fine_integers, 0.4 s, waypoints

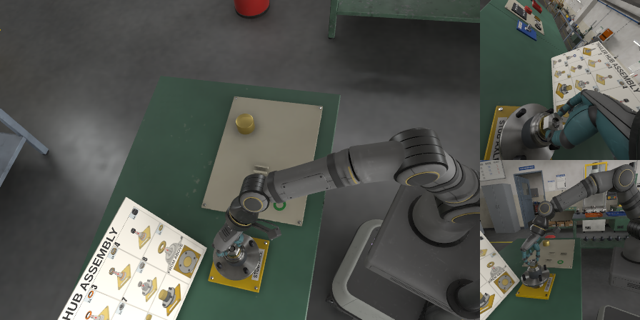R 465 350 125, 0 -2 -100, 45 89 -2, 15, tips 13 20 104, 13 57 105, 5 38 53. Base. Camera 201 484 1059, 35 -33 -88, -84 -52 -14
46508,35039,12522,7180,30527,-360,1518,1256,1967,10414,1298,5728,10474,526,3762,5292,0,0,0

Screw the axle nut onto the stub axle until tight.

46348,35004,12336,13903,28075,-440,0,1289,3043,10219,1365,4813,10301,528,3768,5288,-26,47,0
